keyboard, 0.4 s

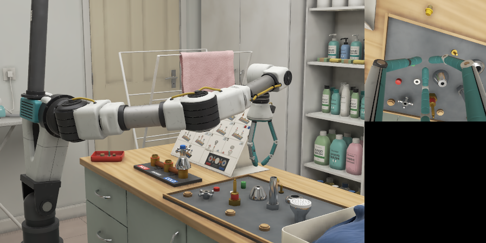R 253 451 1674, -1 100 0, 36 1 -93, 18, tips 0 -15 199, 13 8 199, -13 8 199. Base. Camera 1430, 0 18 98, 100 1 0

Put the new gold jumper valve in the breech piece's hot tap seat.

> d42 f19 s35 e2
